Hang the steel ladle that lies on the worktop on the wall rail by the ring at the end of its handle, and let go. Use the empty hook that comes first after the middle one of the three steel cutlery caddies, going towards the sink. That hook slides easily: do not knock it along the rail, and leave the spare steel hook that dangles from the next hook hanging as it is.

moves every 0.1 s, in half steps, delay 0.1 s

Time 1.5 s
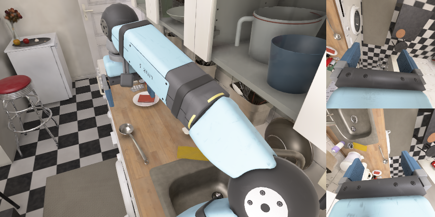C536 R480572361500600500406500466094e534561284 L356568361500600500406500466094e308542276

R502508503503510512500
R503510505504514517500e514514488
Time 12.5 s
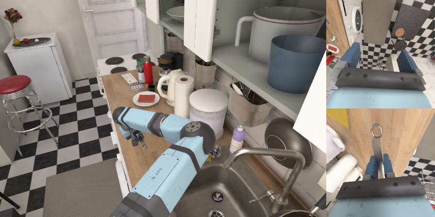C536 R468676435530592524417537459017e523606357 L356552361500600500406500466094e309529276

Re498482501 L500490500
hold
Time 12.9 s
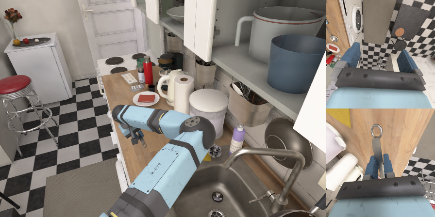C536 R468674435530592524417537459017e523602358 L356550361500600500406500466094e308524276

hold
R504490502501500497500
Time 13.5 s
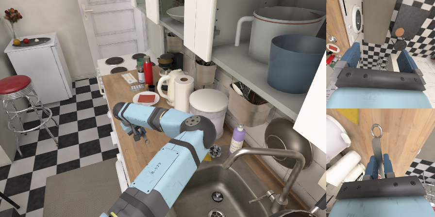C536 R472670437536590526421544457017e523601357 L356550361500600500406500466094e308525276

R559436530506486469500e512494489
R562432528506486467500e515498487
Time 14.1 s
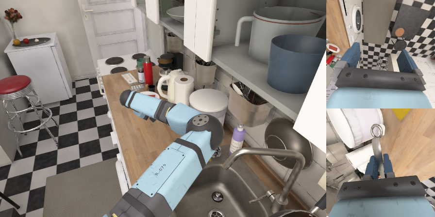C536 R492648446560570538450570449017e527597353 L356550361500600500406500466094e308524276

R565428514505488465500e523502480
R561430511505488465500e520494479
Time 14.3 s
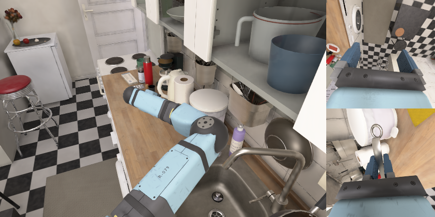C536 R500640448567561543463577448017e530597351 L356550361500600500406500466094e308524276

R560430510505488465500e523500477
R556432508504488463500e523510480
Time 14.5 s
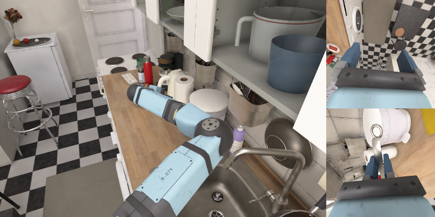C536 R507632449572551547476582447017e532596348 L356550361500600500406500466094e308524276

R555434506504490463500
R552436506504490463500
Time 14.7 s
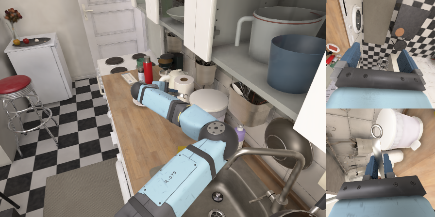C536 R513625450577540550491585448017e535597346 L356550361500600500406500466094e308524276

R551440507504492463500e521512478
R545442506504492463500e519518482
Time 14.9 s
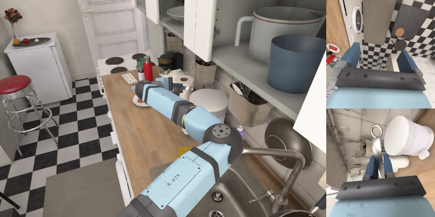C536 R519617451580528554505586448017e537597343 L356550361500600500406500466094e308524276

R543446507501492463500e518510480
R542448508501492463500e515504483
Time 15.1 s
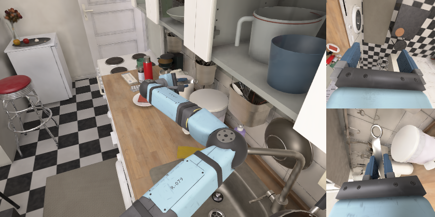C536 R524611451581516556518584449017e539599341 L356550361500600500406500466094e308524276

R539450507501494463500e516514482
R533456509500494464500
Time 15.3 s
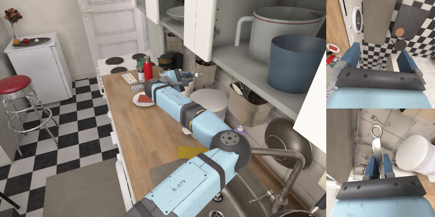C536 R528605452581504558532581450017e541600339 L356550361500600500406500466094e308524276

R530460511498494465500
R527462515497494463500
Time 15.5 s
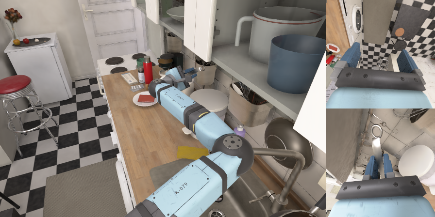C536 R532601453580494560544575450017e542601338 L356550361500600500406500466094e308524276

R525466519496494462500
R522472521494492463500
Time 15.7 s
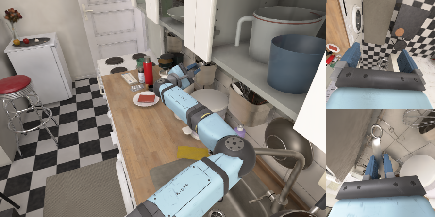C536 R535597455577483562555567450017e543602337 L356550361500600500406500466094e308524276

R521478524494494466500e503512498
R519482528492494464500
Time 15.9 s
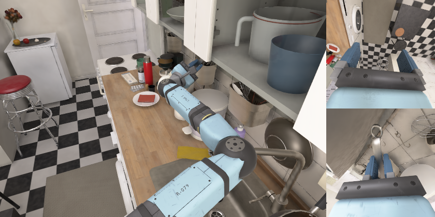C536 R537594458572474565565557450017e544602336 L356550361500600500406500466094e308524276

R517486532490494464500
R515490533489492466500
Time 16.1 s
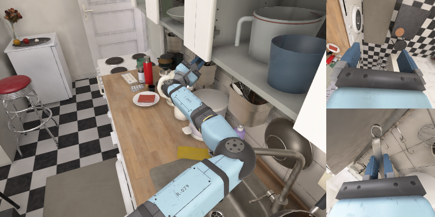C536 R540592461567467567573546450017e544603336 L356550361500600500406500466094e308524276

R513494537487492467500
R515500543486494466500e490506514
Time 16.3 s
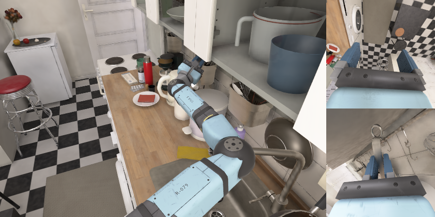C536 R541591465560462570580533450017e543603337 L356550361500600500406500466094e308524276

R516504548485494467500
R515510550481492469500
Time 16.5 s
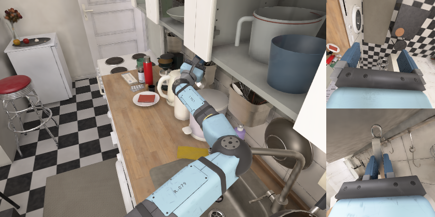C536 R543591470553458574584519450017e542604339 L356550361500600500406500466094e308524276

R514510549481492472500
R512508543483494475500
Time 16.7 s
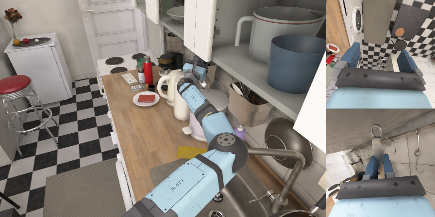C536 R545592476546458578587506452017e540603341 L356550361500600500406500466094e308524276

R509506535485496481500e487508516
R507506524489498488500e491508511
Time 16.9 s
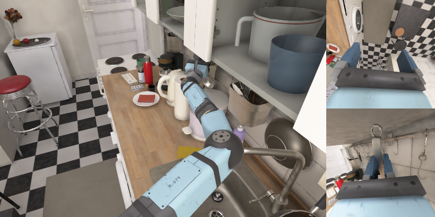C536 R546593481541459582588495453017e538603343 L356550361500600500406500466094e308524276

R505506514494498492500
hold
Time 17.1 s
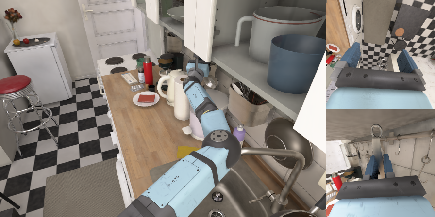C536 R547594483538461583588489454017e537604345 L356550361500600500406500466094e308524276

R500498500
hold
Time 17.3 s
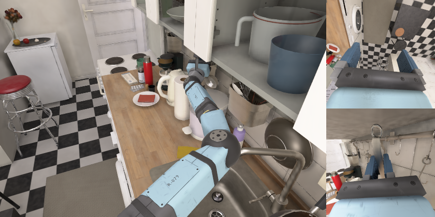C536 R547594483538461584588488455017e537604345 L356550361500600500406500466094e308524276

hold
R508500504500500500500
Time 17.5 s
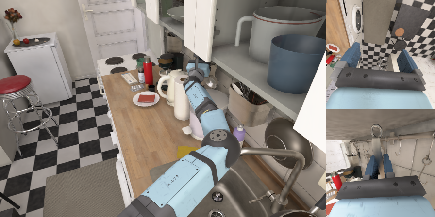C536 R547594483538461584588488455017e537604345 L356550361500600500406500466094e308524276

R518502512
R529504521497500499500
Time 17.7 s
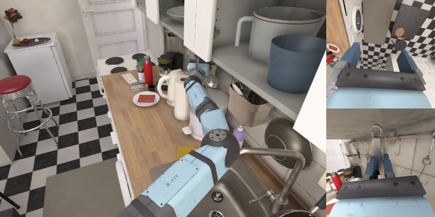C536 R548594484538461584588488455017e536604345 L356550361500600500406500466094e308524276

R537506526496500501500
R540508526497500502500
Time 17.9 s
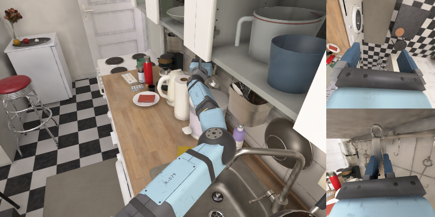C536 R552595487538462584588488455017e535604347 L356550361500600500406500466094e308524276

R537512526495502503500
R529516521495502506500
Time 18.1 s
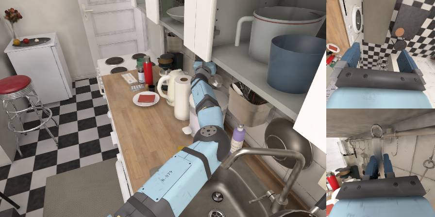C536 R557596490538464585589488455017e532605350 L356550361500600500406500466094e308524276

R521520517495500506500
R515524514495502506500
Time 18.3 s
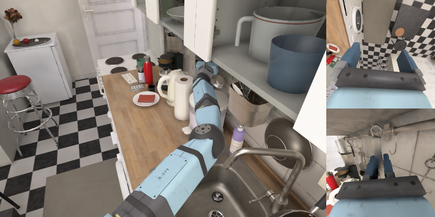C536 R560598492539467586589489455017e529605353 L356550361500600500406500466094e308524276

R512526514495504506500
R508526512497506507500
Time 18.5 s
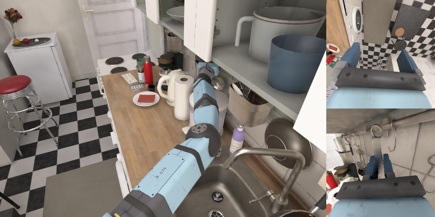C536 R561601494541469586589490455017e527606355 L356550361500600500406500466094e308524276

R507526510499510506500
R503526508501514504500
